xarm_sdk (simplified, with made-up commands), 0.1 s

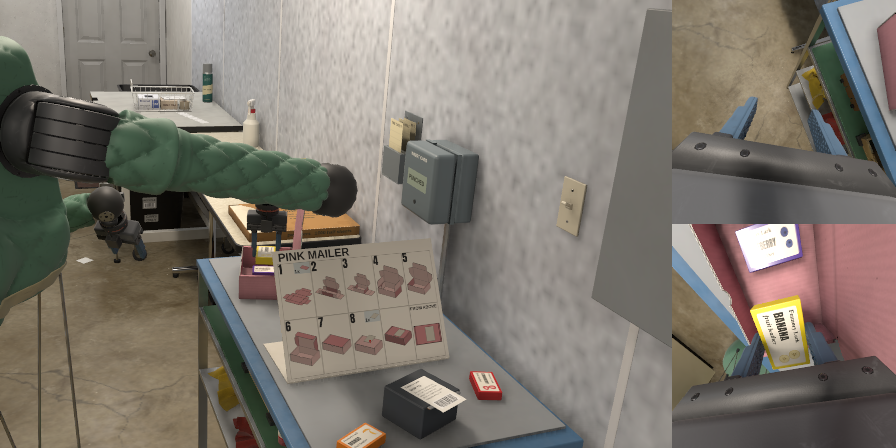R 881 -153 128, 0 0 -100, 47 -88 0, 53. L 652 146 141, 55 15 -82, 24 -97 -2, 70. Base. Camera -810 -1112 893, 86 38 -33, 42 -90 6
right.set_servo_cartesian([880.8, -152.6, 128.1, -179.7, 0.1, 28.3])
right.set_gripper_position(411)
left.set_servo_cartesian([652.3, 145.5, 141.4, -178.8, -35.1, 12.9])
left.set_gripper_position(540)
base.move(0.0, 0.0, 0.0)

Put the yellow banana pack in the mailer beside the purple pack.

right.set_servo_cartesian([887.8, -144.5, 118.2, -179.9, -0.1, 29.3])
right.set_gripper_position(334)
left.set_servo_cartesian([652.7, 146.5, 140.9, -178.8, -35.1, 12.9])
base.move(0.0, -0.1, 0.0)
